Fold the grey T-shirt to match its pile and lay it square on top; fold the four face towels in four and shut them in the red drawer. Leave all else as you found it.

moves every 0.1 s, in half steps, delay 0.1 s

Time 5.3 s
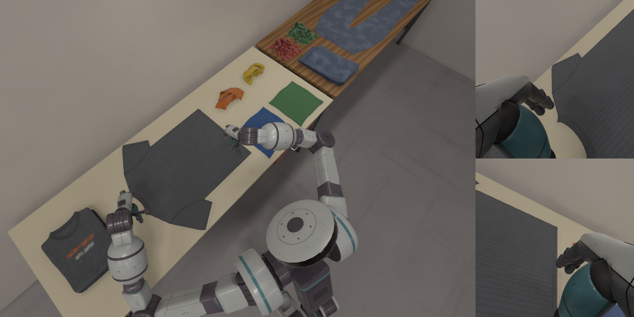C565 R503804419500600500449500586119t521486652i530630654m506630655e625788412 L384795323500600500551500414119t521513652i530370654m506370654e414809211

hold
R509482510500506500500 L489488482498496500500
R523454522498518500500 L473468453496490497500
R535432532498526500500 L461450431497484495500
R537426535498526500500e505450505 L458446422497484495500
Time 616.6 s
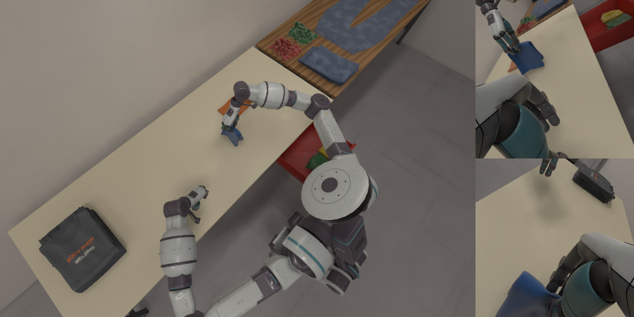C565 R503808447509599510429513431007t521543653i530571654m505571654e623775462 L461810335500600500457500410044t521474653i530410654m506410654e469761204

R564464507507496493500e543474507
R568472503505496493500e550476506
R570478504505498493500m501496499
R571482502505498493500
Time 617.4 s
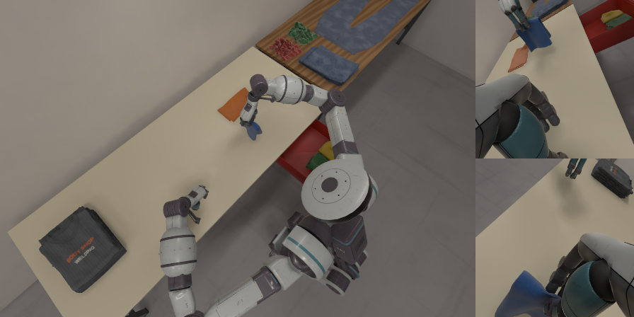C565 R531797450517597519433526430007t522543653i530570654m506570654e643768464 L461810335500600500457500410044t521474653i530410654m506410654e469761204

R573500510505500495500t501513496e565492497
R573500510505500495500e564492494
R573500510507500497500e568492491
R573500512507500497500
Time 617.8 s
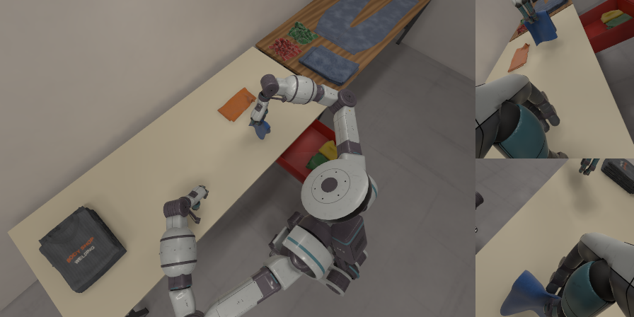C565 R546797452520595523434530432006t522543653i530570654m506570654e657767463 L461810335500600500457500410044t521474653i530410654m506410654e469761204

R573502512505500495500
R573502512505500495500
R571500512505500495500
R573500512507500495500
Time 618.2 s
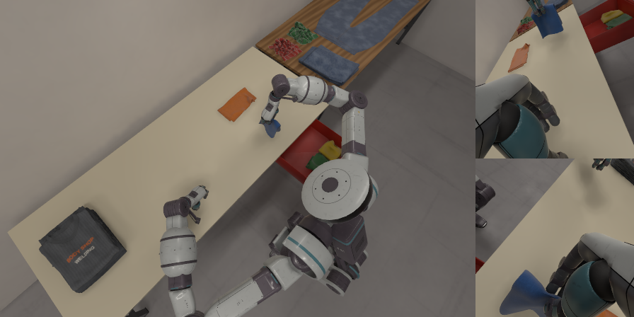C565 R561797455522594527435535433006t522543653i530570654m506570654e671766461 L461810335500600500457500410044t521474653i530410654m506410654e469761204

R573500510507500497500
R575500511507500497500
R575500513505500495500
R573500512505500495500
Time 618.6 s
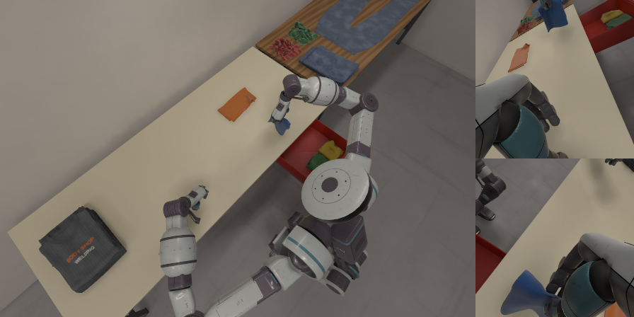C565 R577797457523592532435539434006t522543653i530570654m506570654e685766456 L461810335500600500457500410044t521474653i530410654m506410654e469761204

R571500512505500495500
R573500510507500497500
R573500510507500497500
R573500510507500495500
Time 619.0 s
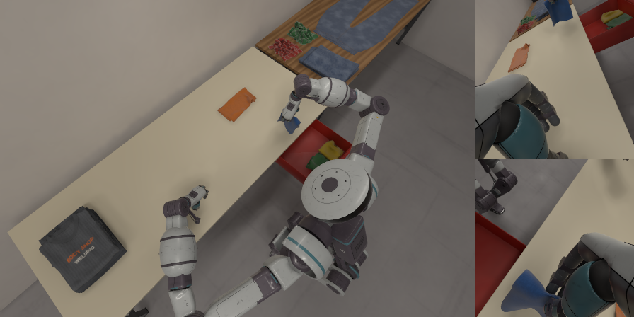C565 R592797460525590536437543436006t522543653i530570654m506570654e698765451 L461810335500600500457500410044t521474653i530410654m506410654e469761204

R573502510507500495500
R573504510507500497500
R573508510507500497500
R573510510507502497500
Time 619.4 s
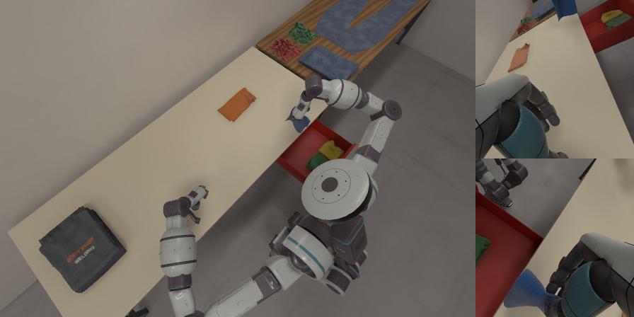C565 R607797462527588540438548438006t522543653i530570654m506570654e711764442 L461810335500600500457500410044t521474653i530410654m506410654e469761204

R572514508507502497500
R572518508505500497500e559498449
R572522508505500497500e557500449
R569524510507502497500e556500444
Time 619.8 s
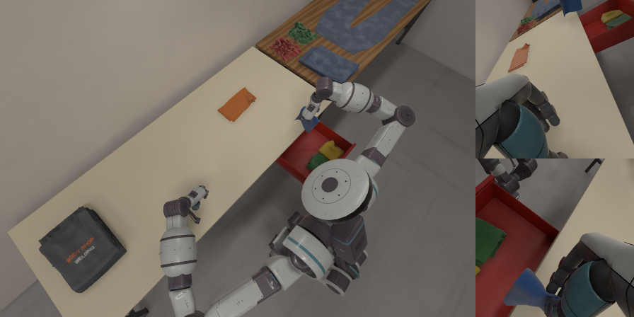C565 R622800464529585544438551440006t522543653i530570654m506570654e724763432 L461810335500600500457500410044t521474653i530410654m506410654e469761204

R567524509508502499500e554494442
R568530507507500497500
R568528507506500499500
R568532505505500497500
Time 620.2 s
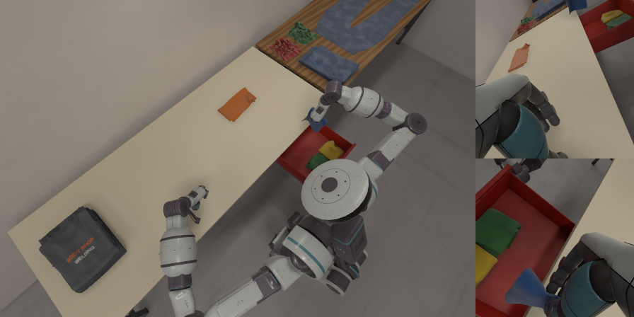C565 R636805467530583548439555443006t522543653i530570654m506570654e735762420 L461809335500600500457500410044t521474653i530410654m506410654e469761204

R568530507507502497500
R562528506
R538516504504500499500
R514504502
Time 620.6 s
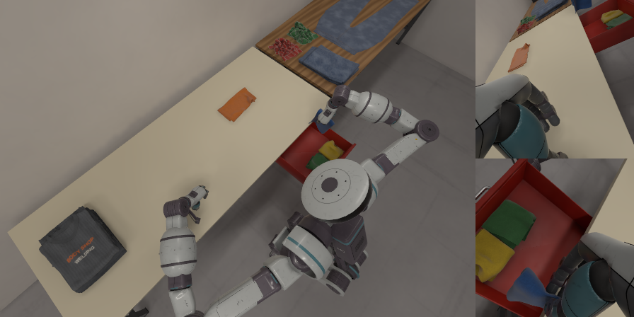C565 R650811468532581550439558446006t522543653i530570654m506570654e744760408 L461810335500600500457500410044t521474653i530410654m506410654e469761204

R500500500
hold
hold
hold
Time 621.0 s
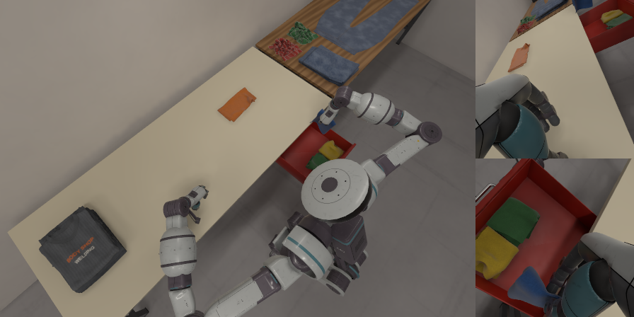C565 R652812468532580551440559446006t522543653i530570654m506570654e745760406 L461810335500600500457500410044t521474653i530410654m506410654e469761204

hold
hold
hold
hold
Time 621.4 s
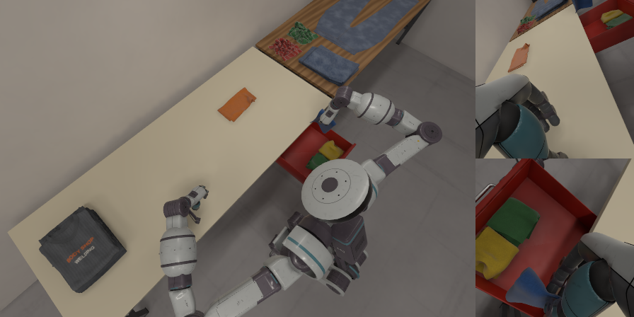C565 R652812468532580551440559446006t522543653i530570654m506570654e745760406 L461810335500600500457500410044t521474653i530410654m506410654e469761204

hold
hold
hold
hold
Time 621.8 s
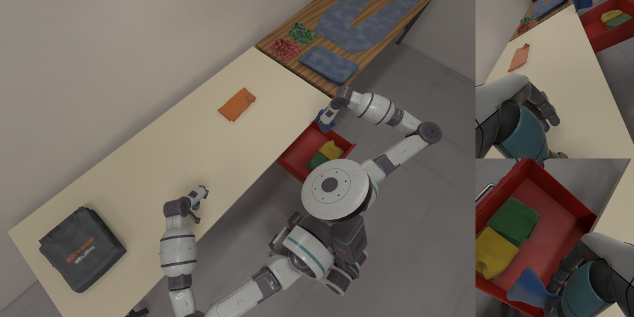C565 R652812468532580551440559446006t522543653i530570654m506570654e745760406 L461810335500600500457500410044t521474653i530410654m506410654e469761204

hold
hold
hold
hold
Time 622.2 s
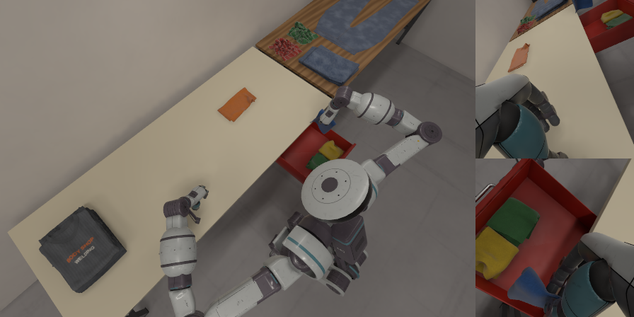C565 R652812468532580551440559446006t522543653i530570654m506570654e745760406 L461810335500600500457500410044t521474653i530410654m506410654e469761204

hold
hold
hold
hold
